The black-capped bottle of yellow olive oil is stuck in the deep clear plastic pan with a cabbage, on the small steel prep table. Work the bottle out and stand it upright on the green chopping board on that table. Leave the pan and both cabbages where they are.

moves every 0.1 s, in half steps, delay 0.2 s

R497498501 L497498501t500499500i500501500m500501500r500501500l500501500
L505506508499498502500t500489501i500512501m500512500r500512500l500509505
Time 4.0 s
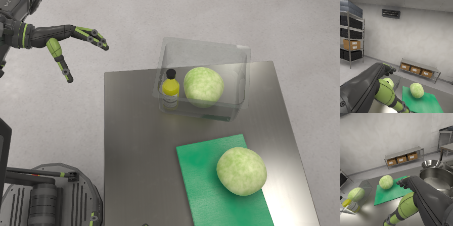C563 R477686274519562576596502474096t515488623i521606624m504606625r487607622l472604602e417722214 L454662366565558451428525435096t515512623i521394624m504394625r487393622l472396602e393678439

L518516520499494504500t500488501i500514501r500512500l500508504
L533530532499490508500t500486501i500513500m500512500r500512500
L546542543499486513500t500488500i500510500m500512500r500512500l501511503
L554550550499482515500t500495500i500502500m500502500r500507500l500505502
L555552553497482514500t500485500i500507501m500504500r500506500l500504501
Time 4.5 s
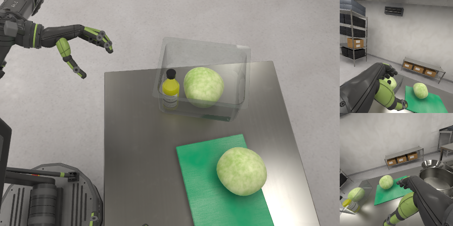C563 R477686274519562576596502474096t515488623i521606624m504606625r487607622l472604602e417722214 L461668372565562455431521430070t515496625i521412625m504410625r488409622l473409608e395682440

L557552554497482514500t500496500i500502500
L557550554499482515500t501487499i500508499m500506499e507518503
L557552552499482515500t500503500i500499500m500501500e509514499
L557552552499482515500t500505500i500498500m500502500
L557554552499482515500i500497500
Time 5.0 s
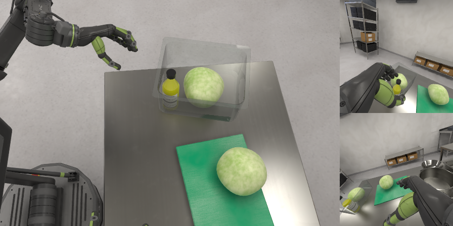C563 R477686274519562576596502474096t515488623i521606624m504606625r487607622l472604602e417722214 L475682385562569463441511420052t516484624i521419625m504415625r488415622l473413609e396687441

L557554552499482515500m500501500
L556554545497482514500
L553554535498484512500
L544550519498488510500
L531540503500492506500
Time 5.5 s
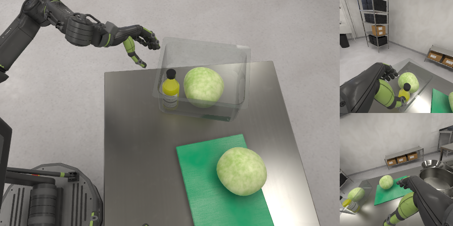C563 R477686274519562576596502474096t515488623i521606624m504606625r487607622l472604602e417722214 L491697398557577472454502411060t515490624i521416625m504416625r488415622l473413609e401692440

L517524496501496503500e513500488
hold
hold
hold
hold
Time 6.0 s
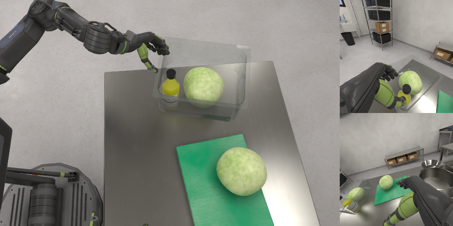C563 R477686274519562576596502474096t515488623i521606624m504606625r487607622l472604602e417722214 L497705399555579474458500409060t515490624i521416625m504416625r488415622l473413609e406694437

hold
hold
L496496500
hold
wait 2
L508518495t500495500i500505500m500505500r500505500l500504500
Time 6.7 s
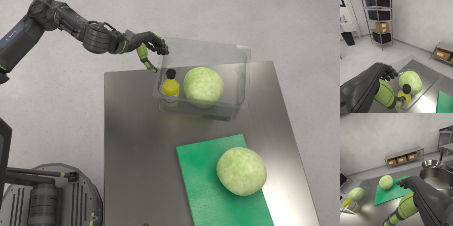C563 R477686274519562576596502474096t515488623i521606624m504606625r487607622l472604602e417722214 L497705399555579474458500409060t515490624i521416625m504416625r488415622l473413609e406694437

L519538488500498500500
L525550484t500495500i500505500m500505500r500505500l500504500
L527548485t500496500i500505500m500505500r500505500l500503500
L525542486t500496500i500505500m500505500r500505500l500503500
L519534490498500499500t500496500i500505500m500505500r500505500l500503500
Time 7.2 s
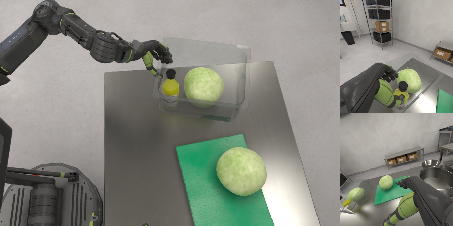C563 R477686274519562576596502474096t515488623i521606624m504606625r487607622l472604602e417722214 L502715396555579475459500409048t515485624i521422625m504422625r488421622l473418610e410698434

L508518495t500496500i500505500m500505500r500505500l500503500
Lt500496500i500505500m500505500r500505500l500503500
Lt500496500i500505500m500505500r500505500l500503500
Lt499496500i500505500m500505500r500505500l500503500
Lt499496500i500505500m500499500r500505500l500503500
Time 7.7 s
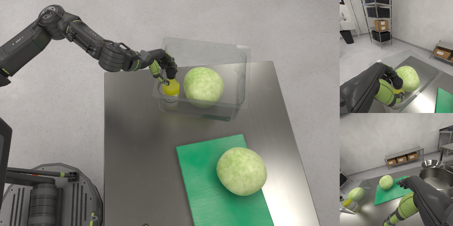C563 R477686274519562576596502474096t515488623i521606624m504606625r487607622l472604602e417722214 L505719395556579474459500409036t516480624i521429625m504429625r488429622l473423610e411700433

Lt500495500i500505500m500498500r500505500l500503500
Lt500495500i500499500r500505500l500504500
Lt500495500i500499500r500505500l500504500
Lt500495500r500505500l500504500
Lt500495500r500505500l500505500
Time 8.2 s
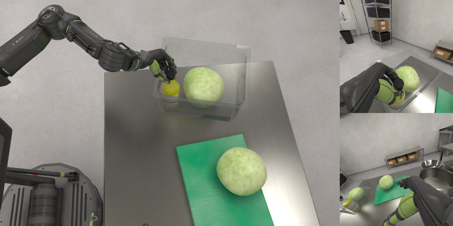C563 R477686274519562576596502474096t515488623i521606624m504606625r487607622l472604602e417722214 L505719395556579474459500409027t515472625i521431626m504429625r488437622l473428610e411700433

Lt500499500i500502500m500501500r499500500l500505500
Lt501490497i500508498m500503499r500496500
Lt502481493i499514496m500506498
Lt503473489i499518494m500508497
L497494501t503475490m500507498
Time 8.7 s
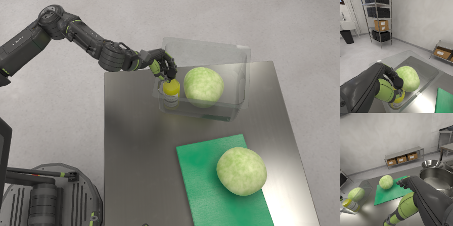C563 R477686274519562576596502474096t515488623i521606624m504606625r487607622l472604602e417722214 L505719395556579474459500409023t515468624i521431626m504430625r487437622l472434610e411700433

L497478501i499519494m500508498r500501500
L497458501e501476492
L497428501t505476490
L496404500
L494390500
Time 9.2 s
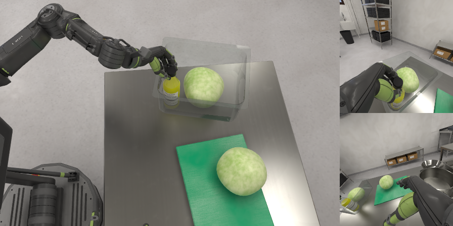C563 R477686274519562576596502474096t515488623i521606624m504606625r487607622l472604602e417721214 L505712395555579474459499409021t514467624i521431626m503431625r488437622l472434610e411696432

L494386500
L496386500e503444463
L500390496e502442456
L506398479501504498500e509446443
L515414454503510499500e515456431
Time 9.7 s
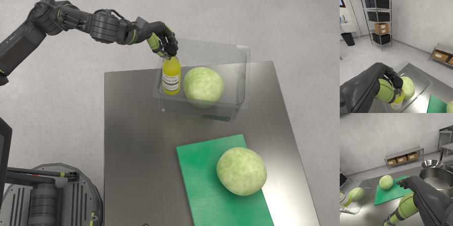C563 R477686274519562576596502474096t515488623i521606624m504606625r487607622l472604602e417721214 L505686395555579474458499409021t514467624i521431626m503431625r488438622l472434610e412685425

L525446428502516501500e523470423
L531478411500520500500e527486424
L535504406500520500500e527500429
L535522408501520498500e528508438
L533538414501520498500e525520450
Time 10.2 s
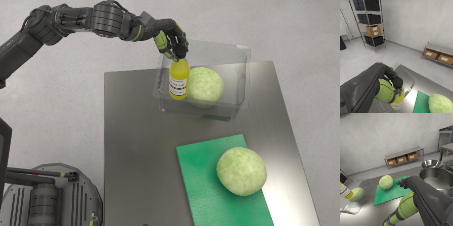C563 R477686273519562576596502474096t515488623i521606624m504606625r487607622l472604602e417722214 L513673375550580467445499416021t514467624i521431626m503431625r488438622l472434610e418675403

L530550421500518500500e523528457
L526558426500518500500e525532462
L525564428500516500500e522534464
L525572435500514500500e521538467
L520576441500514500500e520542475
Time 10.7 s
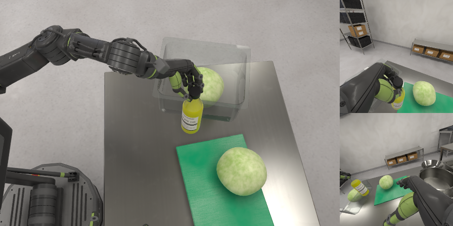C563 R477686274519562576596502474096t515488623i521606624m504606625r487607622l472604602e417721214 L522688353543580459432500427021t514467624i521431626m503431625r488438622l472434610e425682392

L514580458501510498500e517546494
L507578477501506498500e515544506
L501564492e509536510
L498544499e505524508
L496520500
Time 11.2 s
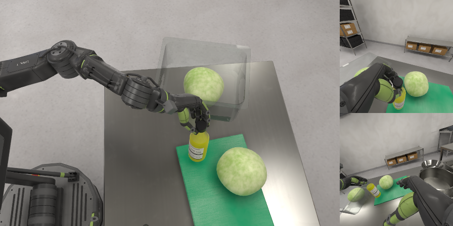C563 R477686274519562576596502474096t515488623i521606624m504606625r487607622l472604602e417721214 L526710342540581457426500432021t514467624i521431626m503431625r488438622l472434610e429693391

hold
hold
hold
hold
hold
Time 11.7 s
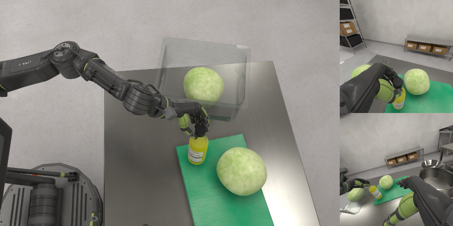C563 R477686273519562576596502474096t515488623i521606624m504606625r487607622l472604602e417721214 L526713342540581457426500432021t514467624i521431626m503431625r488438622l472434610e429695392

L494492504
L493492506
hold
hold
hold
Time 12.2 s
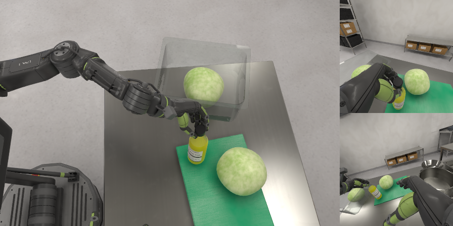C563 R477686274519562576596502474096t515488623i521606624m504606625r487607622l472604602e417721214 L526712342540581457426500432021t514467624i521431626m503431625r488438622l472434610e429695392

L497504501
L496512500t505476491i499520494
L495516502
L497512503
L500508500
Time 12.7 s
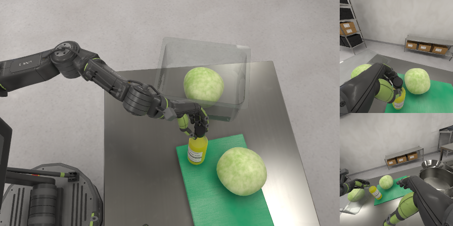C563 R477686273519562576596502474096t515488623i521606624m504606625r487607622l472604602e417721214 L526715342540581457426500432021t515467624i520431626m503432625r488438622l472434610e429696393

L501502496
L499500497500502500500
hold
hold
hold
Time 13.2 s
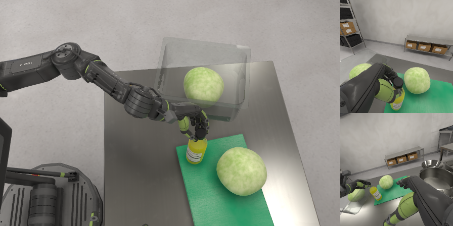C563 R477686273519562576596502474096t515488623i521606624m504606625r487607622l472604602e417721214 L526717341540581457426501433021t515468624i520431626m503432625r488438622l472434610e430697393

Lt502487496i500510498m501503499
L497496503t499500500i500501500m500500501
L494492504t500502500i500498500m500498500r500498500l500498500
L491486507t500504500i500496500m500496500r500495500l500495500
L484472515498500499500t501513500i500490500m500490500r500487500l500488500
L478458524t500525500i500479499m500478500r500476500l499478499
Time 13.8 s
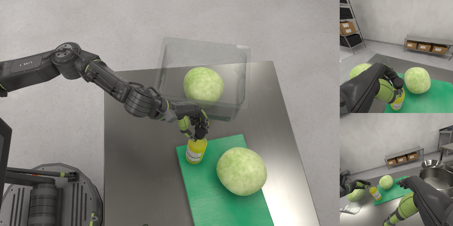C563 R477686273519562576596502474096t515488623i521606624m504606625r487607622l472604602e417721214 L526716342540581457426500433026t515470624i521429626m503430625r488437622l472433610e430697393

L470446534t500523500i500480499m500480500r500479500l500481499
L466440539498500499500i500490500m500489500l501489499e482470536
L464438540i500499500m501498500r500494499
L464442538499500497500l500498499
L472454530499500497500m500501500
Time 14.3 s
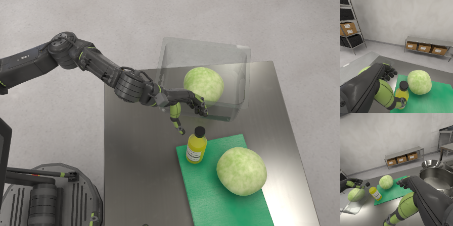C563 R477686274519562576596502474096t515488623i521606624m504606625r487607622l472604602e417721214 L519704349540580455426500433073t515496624i521408626m503408625r487411622l472410609e426690402

L481468523498500499500m500501500
L489482511l501500500
Ll501502501
L497498501l501501501
Ll500499500
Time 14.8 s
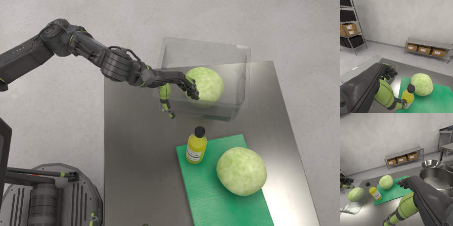C563 R477686274519562576597502474096t515488623i521606624m504606625r487607622l472604602e417722214 L514695354541579455426500433073t515497624i521409626m504409625r487409621l473408608e423688407

hold
hold
hold
hold
hold
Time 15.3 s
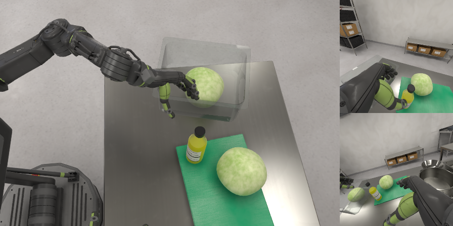C563 R477686274519562576596502474096t515488623i521606624m504606625r487607622l472604602e417721214 L514695354541579455426500433073t515497624i521409626m504410625r487409621l473408608e423688407

hold
hold
hold
hold
hold
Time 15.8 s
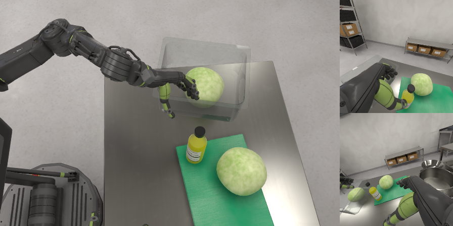C563 R477686274519562576596502474096t515488623i521606624m504606625r487607622l472604602e417721214 L514695354541579455426500433073t515497624i521409626m504410625r487409621l473408608e423688407

done
